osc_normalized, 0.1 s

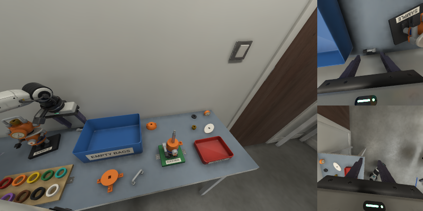R 421 -450 252, 0 0 -100, -94 -34 0, 58. L 430 553 58, 22 10 -97, -41 91 0, 78. Base. Head 13 40. Camera 153 19 524, 75 17 -64, 23 -97 0

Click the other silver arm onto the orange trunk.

[0.000, 0.000, 0.000, 0.000, 0.000, 0.000, 0.09, 0.000, -0.002, -0.001, 0.000, 0.000, 0.000, -0.21, 0.000, 0.000, 0.000, 0.000, 0.000]
